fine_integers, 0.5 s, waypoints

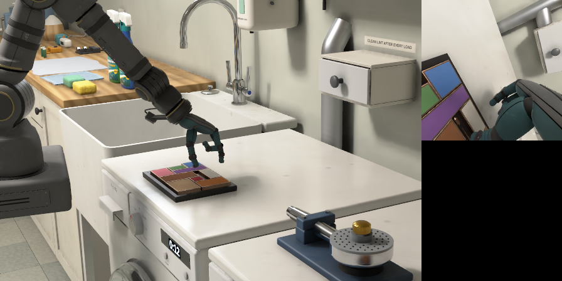R 489 -90 900, 6 -37 -93, 99 17 0, 33, tips 13 8 105, 13 71 106, 5 37 61. Base. Camera 127 -1579 1373, 23 93 -27, 97 -25 -4
48897,-9022,89983,18210,21654,-3585,3338,1305,807,10468,1264,7102,10558,532,3708,6137,0,0,0

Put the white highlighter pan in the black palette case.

48556,-6351,94983,18205,21660,-3562,3661,1314,564,10458,1269,7285,10548,530,3713,6044,62,7,3
